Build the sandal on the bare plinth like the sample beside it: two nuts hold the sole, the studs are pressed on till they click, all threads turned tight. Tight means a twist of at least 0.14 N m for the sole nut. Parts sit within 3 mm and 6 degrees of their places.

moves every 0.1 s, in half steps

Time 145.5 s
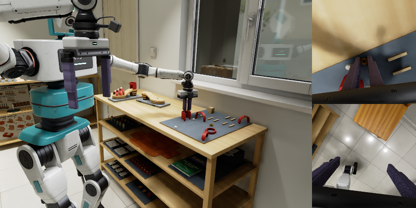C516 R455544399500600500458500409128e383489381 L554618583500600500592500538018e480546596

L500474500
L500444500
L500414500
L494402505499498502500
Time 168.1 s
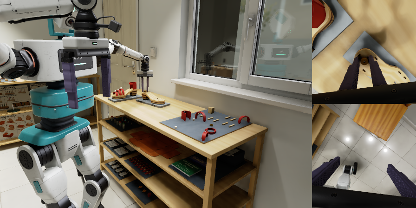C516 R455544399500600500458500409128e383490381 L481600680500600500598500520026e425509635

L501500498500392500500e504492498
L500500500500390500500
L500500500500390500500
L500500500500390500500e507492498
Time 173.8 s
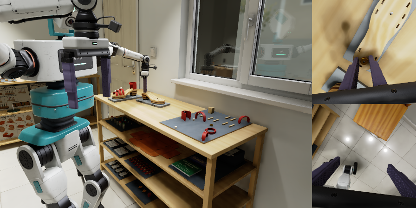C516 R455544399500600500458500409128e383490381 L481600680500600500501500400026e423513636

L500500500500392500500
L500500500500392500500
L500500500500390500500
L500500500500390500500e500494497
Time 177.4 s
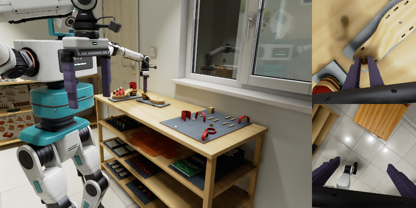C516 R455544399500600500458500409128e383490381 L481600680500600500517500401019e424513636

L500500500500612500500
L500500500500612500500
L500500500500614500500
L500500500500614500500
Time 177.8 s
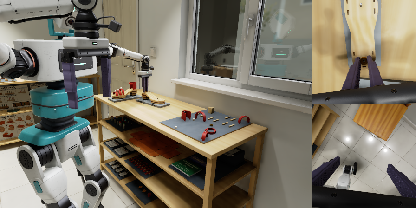C516 R455544399500600500458500409128e383490381 L481600680500600500429500430019e423515636

L500500500500614500500e496512502
L500500500500616500500
L500500500500616500500
L498500499500608500504
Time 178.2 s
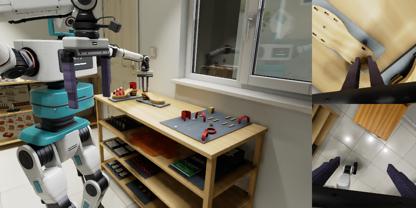C516 R455544399500600500458500409128e383490381 L481600680500600500400500508019e422516636

L498500499500566500500
L498500499500524500500
hold
hold
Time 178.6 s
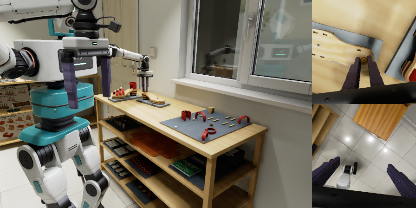C516 R455544399500600500458500409128e383490381 L481600680501600500407501536019e421516636

hold
hold
L500500500500528503500
L500500500500552503500e504510501
L499500502500538500500
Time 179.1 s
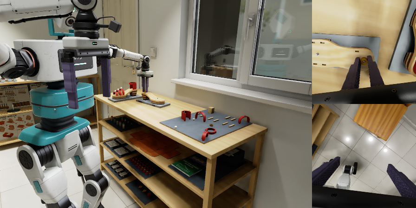C516 R455544399500600500458500409128e383490381 L481600680500600500417500556019e422517637

hold
L500500500500502500500
L500500500500500500504
L500500500500500500510
L500500500500500500508
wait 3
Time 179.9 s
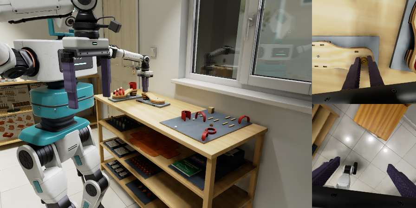C516 R455544399500600500458500409128e383490381 L481600680500600500419500558019e422518637

hold
L500496500
L501474498500498500500
L503452492500490500507
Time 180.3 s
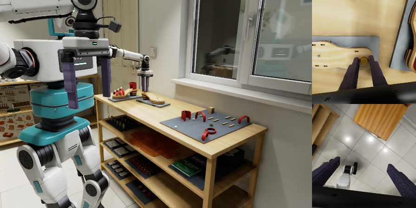C516 R455544399500600500458500409128e383490381 L481598680500600500418500558027e421517637

L514448468500466500500
L527460445500442500500
L534480433500428500500
L535496431500424500500e503496500
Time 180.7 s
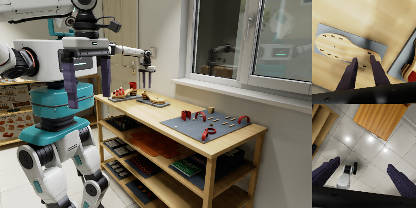C516 R455544399500600500458500409128e383490381 L485589672500600501405500530034e419512636

L537504430498422499500e510500500
L538506428498422499500e516500499
L535506428498422499500e516502499
L537504430498422499500
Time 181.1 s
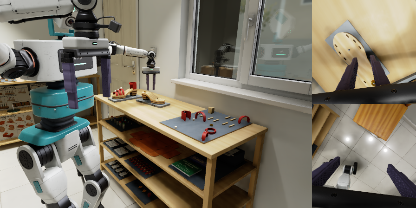C516 R455544399500600500458500409128e383490381 L494590654500600501406500466034e422513636

L535504431498424499500
L532504436497428500500
L528502444498436499500
L523502454500448500500
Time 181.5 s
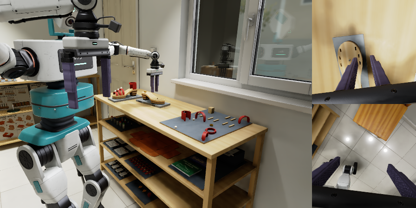C516 R455544399500600500458500409128e383490381 L501591641500600500437500423034e427512635

L516502467500462500500
L511502479500474500500
L507502488
L501500496498496499500
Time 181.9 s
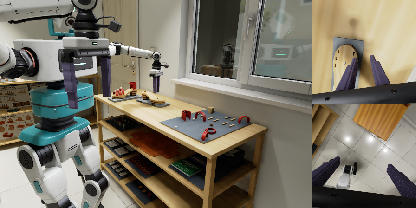C516 R455544399500600500458500409128e383490381 L504591635500600501454501411034e430513635

L500500500
hold
B501500499
B507500491
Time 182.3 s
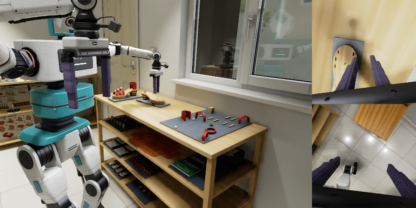C516 R455544399500600500458500409128e383490381 L504591635501600500454500411034e430513635

B519500477
R502502497 L502500497 B531499462
R504504495 L505500494 B542498448
L504500495502502501500 B550497438
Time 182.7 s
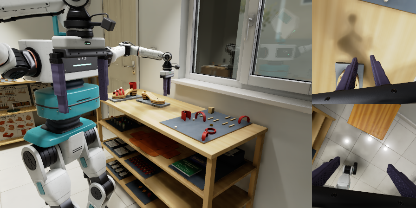C516 R453544386500600500449500414128e380490376 L528591615501600500445500416034e453513623

B554497432
R500502497 L501500498 B555496431
B554496433
B548497439
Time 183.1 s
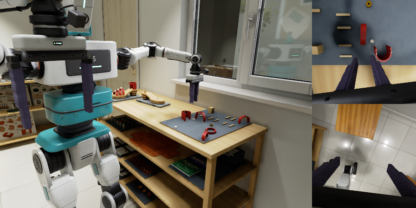C516 R447544364500600500434500425128e372490366 L563592576500600500430500428034e496513593

B540498449
B529499463
R499496504 B517500479
L498500506
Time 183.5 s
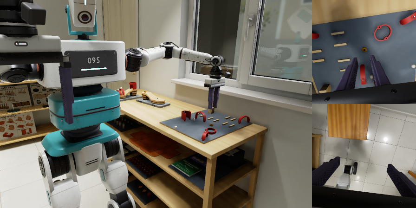C516 R440544347500600500424500435128e368490362 L585591540500600501421500439034e518513572

R502496504 L497500508
R500498503
hold
hold
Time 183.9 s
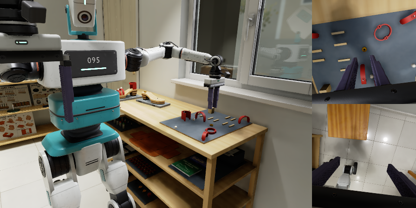C516 R440543348500600500424500435128e368490362 L584591542500600500421500439034e517513573

hold
hold
L501518498
L502538494500502500500
